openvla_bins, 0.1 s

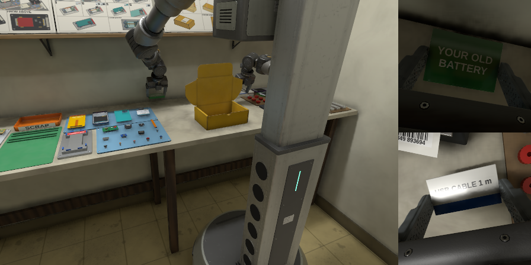R 247 -240 1398, -15 71 69, 91 -18 37, 86. L -254 -229 1381, -21 55 81, 93 -16 34, 91. Base. Camera 463, 1 -90 -44

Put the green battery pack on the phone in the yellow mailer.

128 128 128 128 128 128 182 128 128 128 128 128 128 188 128 128 128
